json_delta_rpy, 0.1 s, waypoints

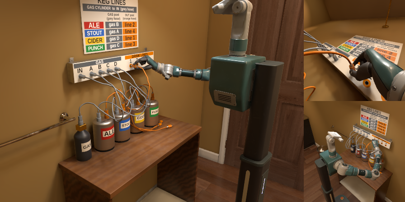R 678 43 454, 59 77 -23, -12 37 92, 5, tips 15 33 124, 16 61 125, 7 46 62, -10 43 55, -22 42 50. Base. Camera -442 1031 727, 67 -67 -32, -71 -71 1

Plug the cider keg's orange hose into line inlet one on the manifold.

{"arm": {"position": {"x": -0.6, "y": -1.0, "z": -0.4}, "rotation": {"roll": 0.0, "pitch": 0.2, "yaw": -0.1}, "grip": 0.00, "thumb": {"thumb_x": 2.7, "thumb_y": 18.8, "thumb_z": -6.9}, "index": {"index_x": 3.1, "index_y": -17.0, "index_z": -6.1}, "middle": {"middle_x": 0.0, "middle_y": -0.8, "middle_z": 0.1}, "ring": {"ring_x": 0.2, "ring_y": -0.3, "ring_z": 0.0}, "little": {"little_x": 0.8, "little_y": -0.8, "little_z": 0.6}}, "base": {"forward": -0.1, "left": 0.3, "turn_left": 0.0}}
